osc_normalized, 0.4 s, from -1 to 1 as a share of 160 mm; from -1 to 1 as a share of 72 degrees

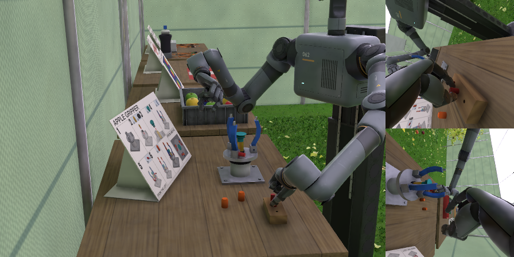R 543 -139 1097, 63 37 -68, -35 92 18, 16, tips 16 24 123, 26 69 125, 6 44 75, -13 40 66. L 575 253 901, 18 -50 -85, 77 61 -20, 1, tips 16 -33 124, 24 -57 125, 6 -44 74, -13 -40 66. Base. Camera 1458 1175 1510, -52 -80 -29, -83 55 -2

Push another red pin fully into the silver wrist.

[0.000, 0.000, 0.000, 0.000, 0.000, 0.000, 0.67, 0.000, 0.000, 0.000, 0.000, 0.000, 0.000, 0.000, 0.000, 0.000, 0.000, 0.000, 0.000, 0.000, -0.001, 0.053, 0.000, 0.000, 0.000, 1.00, 0.009, -0.040, -0.018, -0.001, 0.030, -0.012, 0.000, 0.000, -0.016, 0.000, 0.000, -0.016, 0.000, 0.000, 0.000]
